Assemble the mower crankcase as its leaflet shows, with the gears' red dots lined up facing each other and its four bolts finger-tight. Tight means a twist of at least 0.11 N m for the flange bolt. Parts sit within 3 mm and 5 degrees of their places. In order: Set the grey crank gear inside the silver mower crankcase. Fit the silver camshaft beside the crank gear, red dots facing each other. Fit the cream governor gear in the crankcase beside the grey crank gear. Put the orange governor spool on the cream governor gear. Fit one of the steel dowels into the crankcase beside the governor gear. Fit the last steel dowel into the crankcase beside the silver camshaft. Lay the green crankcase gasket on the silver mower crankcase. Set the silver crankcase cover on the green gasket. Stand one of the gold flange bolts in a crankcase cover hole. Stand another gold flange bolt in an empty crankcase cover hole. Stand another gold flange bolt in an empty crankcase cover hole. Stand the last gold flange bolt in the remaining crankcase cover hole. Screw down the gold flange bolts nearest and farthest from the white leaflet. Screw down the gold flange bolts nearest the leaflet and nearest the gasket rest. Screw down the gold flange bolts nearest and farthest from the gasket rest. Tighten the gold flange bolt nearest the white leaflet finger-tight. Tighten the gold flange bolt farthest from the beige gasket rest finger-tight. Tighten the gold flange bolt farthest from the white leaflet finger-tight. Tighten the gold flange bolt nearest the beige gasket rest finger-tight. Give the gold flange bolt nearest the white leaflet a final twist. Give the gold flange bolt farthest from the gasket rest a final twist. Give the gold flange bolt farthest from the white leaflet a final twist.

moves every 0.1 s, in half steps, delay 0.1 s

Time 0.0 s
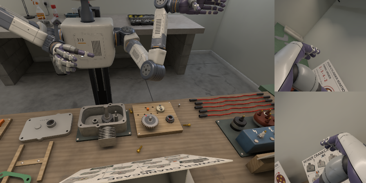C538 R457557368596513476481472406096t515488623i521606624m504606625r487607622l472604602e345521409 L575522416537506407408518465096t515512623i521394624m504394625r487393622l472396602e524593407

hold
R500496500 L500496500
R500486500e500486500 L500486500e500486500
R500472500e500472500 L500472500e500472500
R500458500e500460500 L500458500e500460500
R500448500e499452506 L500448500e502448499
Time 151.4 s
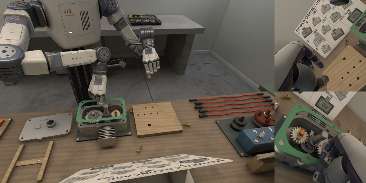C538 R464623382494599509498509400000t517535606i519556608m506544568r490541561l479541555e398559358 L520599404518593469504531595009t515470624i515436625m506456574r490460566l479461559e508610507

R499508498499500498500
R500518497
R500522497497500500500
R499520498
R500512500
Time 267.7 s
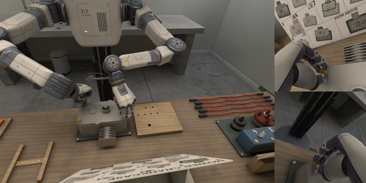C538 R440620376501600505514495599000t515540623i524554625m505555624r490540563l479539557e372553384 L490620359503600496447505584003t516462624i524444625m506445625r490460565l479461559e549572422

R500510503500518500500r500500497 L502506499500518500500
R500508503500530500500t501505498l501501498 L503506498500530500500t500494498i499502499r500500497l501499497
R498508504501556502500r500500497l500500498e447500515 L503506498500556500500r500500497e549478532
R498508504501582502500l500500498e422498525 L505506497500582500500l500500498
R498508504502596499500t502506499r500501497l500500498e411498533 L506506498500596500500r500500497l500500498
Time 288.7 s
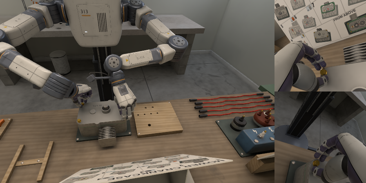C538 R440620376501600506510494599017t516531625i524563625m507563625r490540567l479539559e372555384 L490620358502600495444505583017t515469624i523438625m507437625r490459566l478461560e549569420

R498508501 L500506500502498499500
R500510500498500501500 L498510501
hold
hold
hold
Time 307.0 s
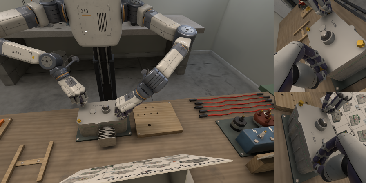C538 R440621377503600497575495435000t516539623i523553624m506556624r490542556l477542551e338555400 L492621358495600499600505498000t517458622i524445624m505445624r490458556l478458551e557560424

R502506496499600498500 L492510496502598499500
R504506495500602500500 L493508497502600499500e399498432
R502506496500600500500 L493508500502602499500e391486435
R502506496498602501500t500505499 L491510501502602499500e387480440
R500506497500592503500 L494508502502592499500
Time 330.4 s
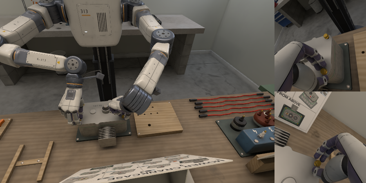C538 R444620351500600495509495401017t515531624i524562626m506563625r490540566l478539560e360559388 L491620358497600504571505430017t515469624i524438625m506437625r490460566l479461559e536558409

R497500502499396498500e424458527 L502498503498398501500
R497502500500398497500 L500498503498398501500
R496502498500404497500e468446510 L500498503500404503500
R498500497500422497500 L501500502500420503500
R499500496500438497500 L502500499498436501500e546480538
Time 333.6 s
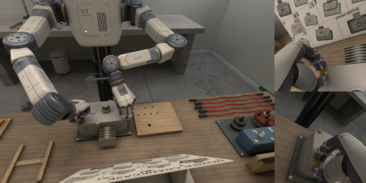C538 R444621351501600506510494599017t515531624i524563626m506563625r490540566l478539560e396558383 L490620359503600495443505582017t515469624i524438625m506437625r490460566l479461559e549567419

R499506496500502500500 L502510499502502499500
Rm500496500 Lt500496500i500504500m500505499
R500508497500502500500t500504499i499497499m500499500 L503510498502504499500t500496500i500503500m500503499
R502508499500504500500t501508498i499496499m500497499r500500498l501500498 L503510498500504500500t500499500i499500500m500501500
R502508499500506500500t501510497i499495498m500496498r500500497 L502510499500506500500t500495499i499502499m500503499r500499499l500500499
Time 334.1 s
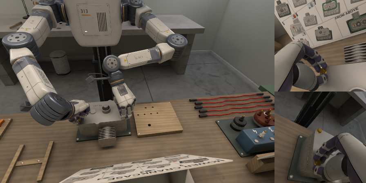C538 R444620350501600505512495599007t515536624i524557625m506559625r490540566l478539560e396558383 L490620359502600496445505583007t515464624i524442625m506442625r490460566l479461559e549567420

R502508499500506500500r500500497l501500497 L502510499500506500500t501493498i499504499m500504499r500500497l501500497
R503510500500510500500r500500497 L503510498502510499500
R501510502501518502500r500500497l501500498 L503510498502518499500r500500497
R501510502502530499500r500500497l501500498 L502508496502530499500m501502499r500500497l501500497
R501510502502556499500r500500497l500500498e431508502 L503508498500556500500e542478529
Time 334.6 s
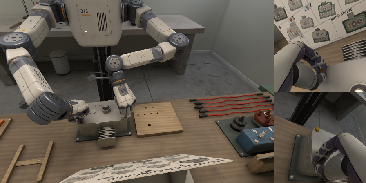C538 R444620350501600505525495597000t515540623i523553624m506555623r490540561l479539556e391558383 L490621359502600496457505590000t516460623i524445625m506446624r491460562l479461556e553566422

R500510503500582500500r500501497l500500498e395508507 L505508497500582500500r500500497e560468544
R498512504502596499500l500501498e379510516 L503508498500598500500i499502499m500501500r499500497l500500498e562464550
R501512504502598499500r500501498l501501498e381510525 L503510498500600500500t499496499e553464544
R501510504502592499500l501501498e393504529 L503510498500594500500r500499498l500499498
R502510503502584499500r499501498l500501498e410498529 L502510496500584500500
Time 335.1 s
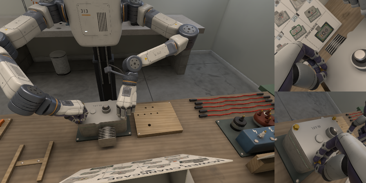C538 R444620350504600502585496552000t514540623i523553624m505556624r491541557l478540553e365559387 L491621359499600496532504595000t517459622i524446624m506448623r490460558l478461553e566556432

R502510503502576499500e426494527 L501508494500576500500e510452500
R504510502502570499500r499501499l500501499e442486521 L503508493500568503500r499499499l500499499
R504512502502564499500r500502499e455478517 L501508494498562501500
R503510500502562499500e468468510 L500508493498562501500r499499499l500499499
R503510500500558500500e477458506 L500508493500560500500r500499499l500499499e487540492
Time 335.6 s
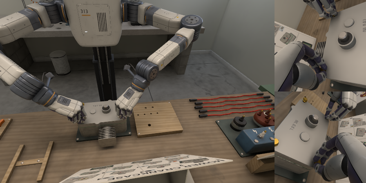C538 R443620351505600499600495495000t515540623i523553624m506556623r490543556l478542551e351553392 L491621359497600497579504561000t516459622i523445624m506449623r490459557l478459551e566549431

R504510499500558500500e487454502 L498508494500558500500r500499499e484562494
R504510502500558500500e491466501 L500508497500558500500r500499499e479552488
R505510504502558499500e491498504 L500508497501560502500e470532475
R507510503502560499500e490536510 L499508496501562502500
R506508501502562499500m501500500e497556510 L498508494501562502500
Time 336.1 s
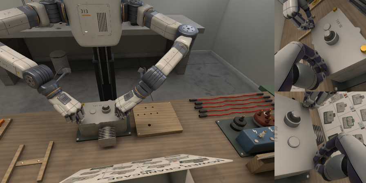C538 R443621352504600498585495447000t515541623i523553624m505555623r490543555l478542551e347549393 L491621359495600499599505514000t516460622i523445624m506448624r490457556l477459550e560559426

R505508497500570500500e508554504 L499510496500570500500
R507508495498584501500e525550494 L499510496500584500500
R505508494497596500500e546546485 L498508497502594499500
R505508494499600498500e566544478 L496508498502600499500
R504508492499602498500e580540475 L495508496502602499500e389488436
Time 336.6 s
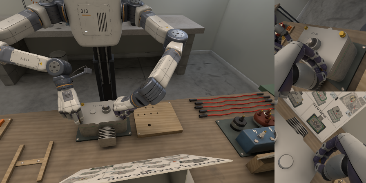C538 R444621352502600495528495404000t516542622i523552624m506555623r490543555l478542551e354561391 L491621358495600502583505445000t517459622i523446624m506449623r490457556l477459550e542560413

R503508493500602500500e595538475 L494508499502602499500e385486444
R501506494500584503500e582530481 L497506500502582499500m500498501
R500506493500548503500 L497506500503548498500
hold
hold
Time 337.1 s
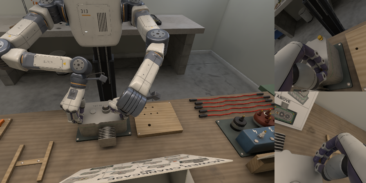C538 R445621352499600495474495404000t516542622i523552624m506555623r490543555l478542551e369567388 L491621358498600505541505409000t517460623i523446624m505449623r490457556l477459550e524557404

hold
R498504494 L500504500i500501500
R498502494t500501500i500502501m500501501r500499501l501500501 L500500500t498498500i500499501m501498501r500500501l501500501
R498498494500502500500t499495501i500506501m500504501r500499505l501499504 L500498500t498503501i500495501m501494502r500501505l501501504
R498496497500500500500t499490502i501509502m500507502r500496507l501498506 L500496500500498500500t498508501i501492501m501490502l501502508
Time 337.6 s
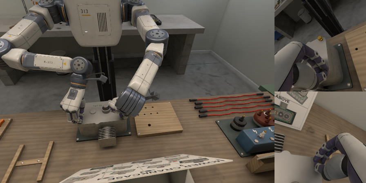C538 R445620352498600495474495404000t516541623i523553624m506556624r490543556l478542552e369566387 L491620358498600505541505409000t517461623i523446624m506447624r490457556l478459551e524557404

R499496498500494500500t499490501i500508501r500497507l500499505 L500496500500494500500t498508501i500492501m500490502r500503507
R500498500500482500500t499492501r500499506l500499504 L502498499500482500500m500493501r500502506l501501505
R500500500500452500500t500497500i500502500m500502500r500500502 L501500502500452500500r500501505
R498500501500420500500r500500502e424470517 L503500500500418500500r500500502e588508538
R496500501500400500500r500500501l501500501 L504498502500400500500m500501500
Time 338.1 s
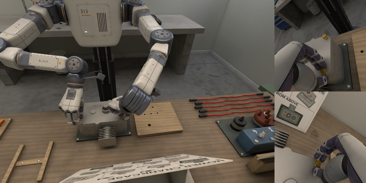C538 R444620351500600495504495400017t515531624i524562625m506563625r490540565l478539559e361563389 L491620358497600504567505426017t515469624i523437626m506436625r490460566l479461559e534558408

R497500502500396500500 L502498503500396500500m500501500e611504564
R497500500502398499500 L501500504498398501500
R497500500502400499500e455444512 L501498502498400501500e593490567
R499500498500414497500 L500498500500414503500
R498500497500428497500 L500498500500428503500
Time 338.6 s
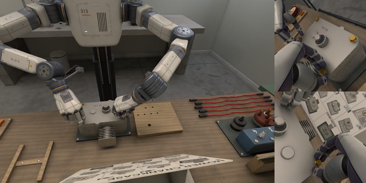C538 R444620352502600497574496433017t515531624i524562625m506563625r490540566l479540559e348555393 L491620358496600501600504495017t515469624i523437626m506437625r490460566l479461559e554558421

R498500497500438497500 L500500500498438501500
R497500495500442497500 L500500500498440501500e532470529
R499500496500442497500e514504492 L498500501500442500500
R500500497500442500500 L498500501500442500500e518452512
R502500499500440500500 L500502503500442500500
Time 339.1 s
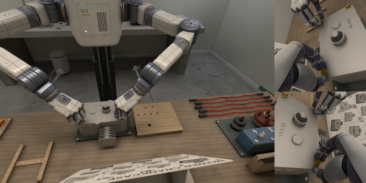C538 R444620351505600499599495485017t515531624i524562625m506563625r490540566l479540559e350550392 L491620358496600498585504552017t515469624i523437626m506437625r490460566l479461559e565550430

R502498499502440499500 L500498503500442500500e509484509
R500500500500440497500 L497500502500442500500e511522516
R502500499499440498500 L498502501500440500500e507552517
R502502499498434501500 L500502500500432500500e498574514
R502500496498420501500 L500500497500418500500
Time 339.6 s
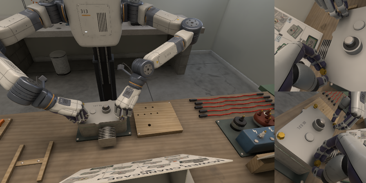C538 R444620351506600501595494532017t515531624i524562625m506563625r490540566l479540559e356556389 L491620359498600496553504585017t515469624i523437626m506437625r490460566l479461559e567552432

R502502499501406502500 L499500498497406500500
R502500499501398502500e621498471 L498498497497398500500
R502500496501398502500 L496500498499396498500
R502500496498396501500 L496500498502396499500e419532437
R502502499498410501500 L497502500502410499500e425516442
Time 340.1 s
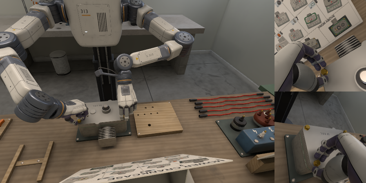C538 R444620350503600505532494594017t515531624i524562625m506563625r490540566l479540559e388557383 L490620359501600495464505593017t515469624i523437626m506437625r490460566l479461559e555568424

R500502500500448503500 L497502500500446497500
R499504498500482503500 L498506501
R499508498 L500510500
R500508500 L500512500
R500508500
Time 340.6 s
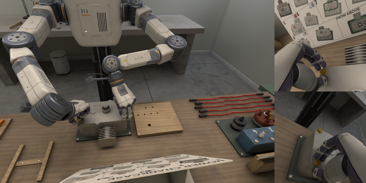C538 R444621351501600506509494599017t515531624i524562625m506563625r490540566l479540559e397557383 L490620358503600495443505582017t515469624i523437626m506437625r490460566l479461559e549569420

hold
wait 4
Rt500502500i500497500m500497500 Lt500497500i500504500m500504500
R499506496498502501500t500504500i500495500m500495500 L502512499500502500500t500495500i500505500m500505500
R499506496498504501500i500495500 L502512499500504500500i500506500m500505500
Rt500504500i500496500m500496500 L502512499502504499500t500496500
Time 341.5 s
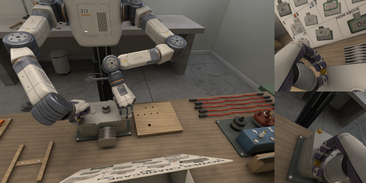C538 R444621351501600505510495599012t515533624i524560626m506560625r490540566l479540559e396557383 L490620359502600495444505582011t515466624i523441626m506441626r490460566l479461559e549569420

R500508497500504500500t499500500i500499500m501500500 L502512499502504499500t501496499i500503499m500503499r500499500
R500508497500504500500t500505499i499497499m500498499r500501499l500500499 L502510499502506499500t501492498i499505498m500505498r500499498l500500497
R500508497500508500500t501509497i499495498m500496498r500500497l500500497 L502510499502508499500t501492498i499505498r500500497l501500497
R500506497500510500500 L500510497502510499500r500500497
R499506498500518500500r500500497 L500510497500518500500r500500497l501499498
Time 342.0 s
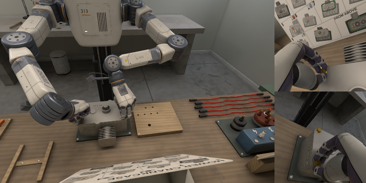C538 R444621350501600505515495599004t515537623i524556625m506556624r490540564l479540557e395557383 L490621359502600495448505585000t515460623i524445624m506446624r490460564l479461557e550568421

R500510500500530500500t500505499i499498500r500500497l501501498 L502508496500530500500m500502499r500500497l501500498
R500512500502556499500l501501498e431506502 L505510497502556499500i499502500r500500497l500500498e545480529
R500510500502582499500r500500497l501501498e400506507 L504510495502582499500r500500497l500500498e561468542
R498510501502596499500r500500497l500500498e379506516 L505510497500598500500r499500497l500500498e564464550
R500510503502598499500l500500498e380506523 L506510498500600500500m500499500r499499498l500499498e554464545
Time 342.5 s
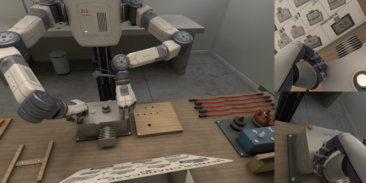C538 R444620350503600504557495582000t516539623i523554625m506554623r491540560l479541554e376558384 L490621359500600495491505599000t516459623i523446625m505448623r491460559l478460554e561562429

R500510503502592499500t500504499r499501498l500500498e393502529 L505510497500592500500t499498500m501499501e538462530
R501510502502586499500r499501498l500501498e407496528 L501510494500586500500t499500500i499500500m501498501r500498500l500499499e521452512
R501510502502578499500e425490526 L500510493500578500500m501499501l501499500e506452498
R501510502502572499500m500499500r500501499l500501499e442484521 L498510494498572501500t499501500i500499500m501498501r500499501l501500501
R501510502502566499500e454476518 L498510494500566503500m501497502r500500502l501500502
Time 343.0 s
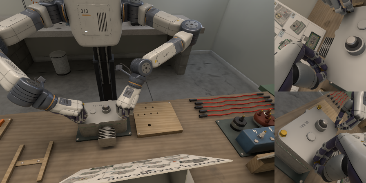C538 R444620351504600501598496521000t515539623i523554625m506554624r490541557l478541552e354555390 L491621359498600496561504579000t516460623i523446625m506448623r490458558l478459552e567551432

R503510500499562498500r500502499e470462509 L498510494501562502500t500497499i499501499m501498501
R503510500500558500500e479450505 L497510495500558500500t500495499i499503499m501500500r499500500l501500500
R503510500502554499500i500498499e492450499 L499510496500556500500t501494499m500501500r499499498l501500498e482526485
R503510500502552499500e497458500 L500510497500556500500i499503500m500503500l500499498e479522481
R504510502500554500500 L499510496501556502500r500499498l500499498
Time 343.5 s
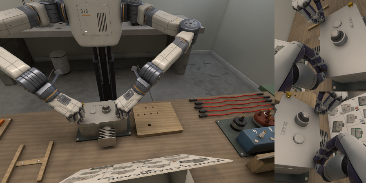C538 R443620351505600498595495470000t515540622i523554624m506554624r490543556l477542551e349544391 L491621359496600498592504539000t516459623i524446625m506446624r490458558l478459553e563554429

R504508502500556500500 L498508497501556502500t500498499m500501500
R504508499500558500500i499499500e483570514 L498510497501560502500t499499500l501500500
R503508498500562500500e487598516 L498510497500564500500t499500500i500502499r500501501l501501502
R500508497500578500500 L498510497502578499500m500499501r500501503l501501503
R504508495500592500500 L498510497502592499500t499500500r500501503l501501503
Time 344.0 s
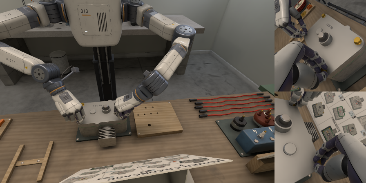C538 R444621352503600496568495427000t516541622i523553624m506554624r490543556l477542551e348555393 L491621358495600500599505489000t516461624i524445625m506448623r490458558l478459553e553558420

R505508494500598500500 L498510497502600499500i499499500m501496501r500501503l501501503e399500432
R505508497500602500500 L497510500502602499500t499500500r500501503e391492435
R502508496498602501500 L496508498502602499500l501501502e385492444
R504508495500592503500 L496508498503592500500i500499500r500500502e395498459
R502508496500558503500 L499508498502560499500t501495499i500501500m500501501e434498475
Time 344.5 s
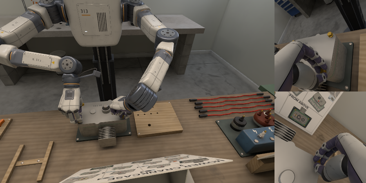C538 R444620352500600494490494401000t516541622i523554624m506554624r490543556l477542551e366565388 L491621358497600503557505418003t515463624i524445625m506445624r490459563l478461557e528557406

R500508497501524502500 Lt501492498i499503499m500503499r500499498l501499498
Lt501492498r500500497
Lt500495499i499504499m500504499r500500497l501499498
Rt500502500 Lt500498500i500502500m500502500r500500497l500500498
R497504492t500501500i500501500 Lt499499500i500501500m500501500r500499499
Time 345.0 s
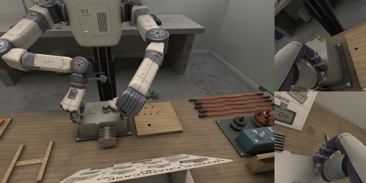C538 R445621352499600495473495404000t516541622i523553624m505554624r490543556l477542551e369567388 L491620358498600504542504409000t516460623i523446625m506446624r490459561l479460555e525557404

R498502494t499496501i500504501m501504501r500499504l501498503 L497504500t499503500i500497500m500496500r500500502l500501501
R500500493t499491502i500508501m501508502r499499507l501499504 L499502498t499507500i500492500m501492501r500501506l501501505
R501496494t499490502i500509501m501509502r499500507l501497506 L499498498t499508500i500491500m501491501
R501496494501496502500m501507501r500499506l501499506 L500496500501498502500m501493501r499501504
R502498499501490502500m500503500 L502496499501492502500t500503501
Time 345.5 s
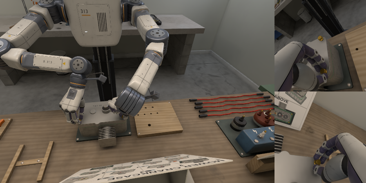C538 R444620351499600495473495404013t515533624i524561625m506561625r490542563l478539556e369566387 L491620358498600505542505409013t515467624i524439625m507439625r491460565l479461559e525557405

R500500500500468500500t500499500 L502498499500468500500m500499500l500500501
R498500501500434500500r500499501e439478514 L501500502500434500500
R496500501500408500500 L502500503500408500500e604506547
R497500502500396500500 L502498503498396501500
R498500501499396498500e424460527 L501498502498394501500e611502568
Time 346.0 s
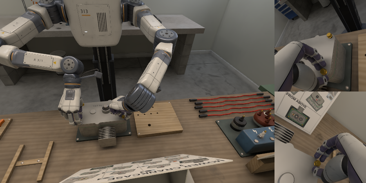C538 R444620351500600495513495401017t516531624i524563625m506563625r490540566l478539560e359562390 L491620358497600504573505432017t515469625i524437625m507437625r490460566l478461560e537558409

R497500500500398497500 L501498502498398501500
R496500498500408497500e469442507 L501500502500408503500e580490561
R496500498500422497500 L500500500500422503500
R498500497500434497500 L500498500500434503500
R499500496502440499500 L498500501498440501500e536474531
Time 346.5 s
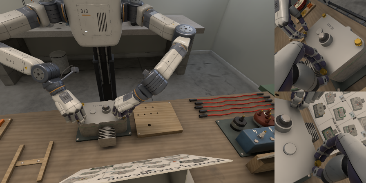C538 R444620352504600497584495446016t516531624i524563625m506563625r490540566l478539560e347549393 L491620358495600500599505513017t515469625i524437625m507437625r490460566l479461560e561556426

R498500494500442500500 L498500501498440501500
R500498497499442498500e514518492 L498500501500442500500e518454515
R499498498499442498500 L498500501500442500500
R500500500500442497500 L498500501500444500500
R500502500502442499500e516526499 L498502504500444500500e510496510
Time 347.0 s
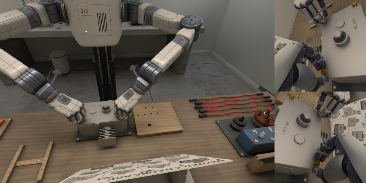C538 R444620351505600499600495494017t515531624i524563625m506563625r490540566l479539560e351553391 L491620358497600497580504560017t515469625i524437625m507437625r490460566l479461560e566545430

R502500499500442500500 L498500501500444500500e511532516
R502500496498442501500 L500500500500442500500e509564520
R503502498501430502500 L502500499500430500500e496574512
R502502499501416502500 L500502500500414500500
R500500497500404500500 L498500497497402500500
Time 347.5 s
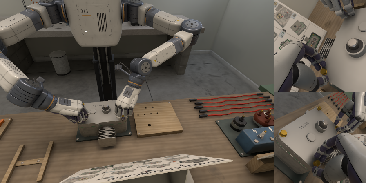C538 R444620351505600503588494548017t515531624i524563625m506563625r490540566l479539560e365557386 L491620359498600496537504593017t515469625i524437625m507437625r490460566l479461560e566558432

R500502497500398500500 L498500497497396500500
R503502498500396500500e631492481 L496500498499396498500e434534444
R503500498500396503500 L496502498502396499500e420522434
R502498499500422503500 L497500500500422497500
R500500500500460503500 L498502501500460497500
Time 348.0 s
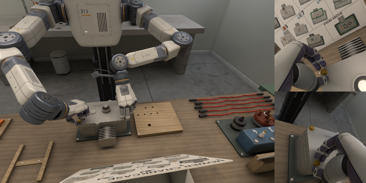C538 R444620350502600506519494598017t515531624i524563625m506563625r490540566l479539560e394556383 L490620358501600495452505587017t515469625i524437625m507437625r490460566l479461560e551566420

R497506500 L500506503
R499508498 L500510500502498499500
R500510500498500501500 L500512500e498498497
hold
L502512499
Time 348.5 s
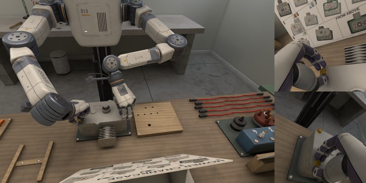C538 R444621351501600505510494599016t515531624i524563625m506562625r490540566l478539560e396557383 L490620359502600495443505582017t515469625i524437625m507437625r490460566l478461560e549567419

hold
hold
hold
hold
hold
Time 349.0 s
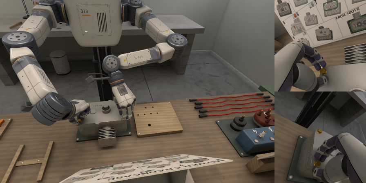C538 R444621351501600505510494599017t515531624i524563625m506562625r490540566l478539560e396557383 L490620359502600495443505582017t515469625i524437625m507437625r490460566l478461560e549567419

Rt500504500i500496500m500495500 Lt500494499i500504500m500505500
R499506496500502500500 L503512498502502499500t500494499
Rt500505500i500495500 Lt500495500m500505500
R499508496500504500500t500501500i500499500m500499500 L500510497500504497500t500499500i500502500m500501500
R500508497500504500500t500506498i500497499m500498499r500501498l501500499 Lt500497499m500502499r500499499l501500499
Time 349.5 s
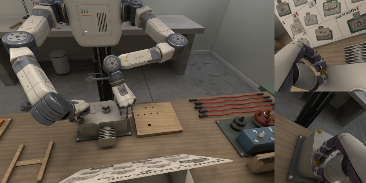C538 R444621351501600505511495599009t515534624i524559625m506558625r490540566l478539560e396557383 L490620359502600496444505583008t515464624i524440625m507442625r490460566l478461560e549566419

R500508497500504500500t501509497i499496498m500496498r500500497l501500497 L499510498500506500500t501492498i499504499m499504498r500500497l501500497
R500506497500506500500i499496499r500500497 L500510497500508500500
R500506500500510500500r500500497 L500508497500512500500m500503499r500500497
R500508500501518502500m500499500r500500497l501500498 L502508496502518499500r500500497l501499498
R500508500501530502500r500500497l501500498 L502508496502530499500m501502500r500500497l501499498
